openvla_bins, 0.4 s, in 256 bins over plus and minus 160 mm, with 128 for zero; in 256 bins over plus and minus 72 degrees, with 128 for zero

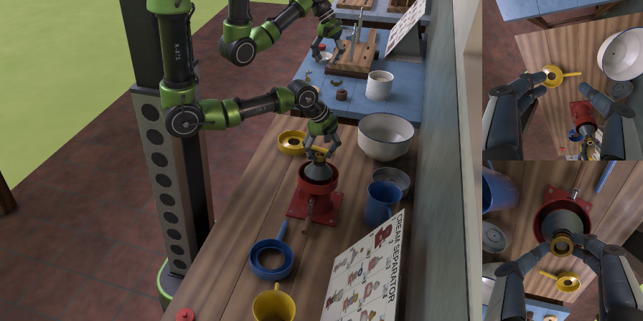R 249 -18 1330, 4 78 62, -99 10 -7, 30, tips 0 -27 145, 12 20 147, -12 20 147. L 322 -383 1583, 3 78 62, 82 33 -46, 48, tips 0 33 145, 12 -32 147, -12 -32 147. Base. Camera 1041, -3 -78 -62

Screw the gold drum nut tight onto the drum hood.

128 128 129 131 188 176 26 128 131 127 128 126 127 128 126 127 128 128 128 128 128 128 97 128 128 128 128 128 128 128 128 128 128 128 128
